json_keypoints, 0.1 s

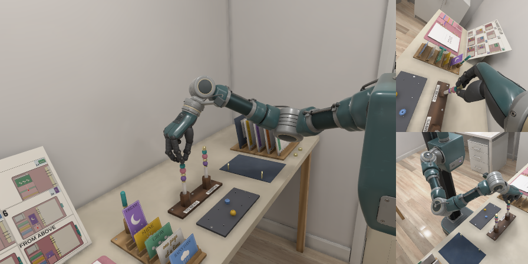R 570 -16 169, 2 0 -100, 25 97 0, 4, tips 14 36 124, 24 53 126, 6 57 125, -10 42 56, -22 41 51. Base. Camera 91 488 480, 60 -74 -32, -79 -61 -8
{"arm": {"points": [567.5, -15.5, 288.5, 566.6, -27.5, 168.5, 572.6, -4.4, 168.6], "thumb": [14.2, 36.2, 124.4], "index": [23.9, 53.1, 125.5], "middle": [5.9, 57.2, 125.0], "ring": [-9.9, 42.2, 56.2], "little": [-21.6, 41.2, 51.0]}, "base": [0.0, 0.0, 0.000]}

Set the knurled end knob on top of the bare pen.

{"arm": {"points": [566.5, -15.8, 286.0, 566.1, -25.9, 166.0, 571.0, -6.6, 166.0], "thumb": [16.5, 51.2, 119.6], "index": [22.1, 46.5, 123.1], "middle": [5.5, 50.1, 121.5], "ring": [-10.2, 41.7, 56.4], "little": [-20.9, 40.6, 51.4]}, "base": [-0.1, 0.1, 0.000]}
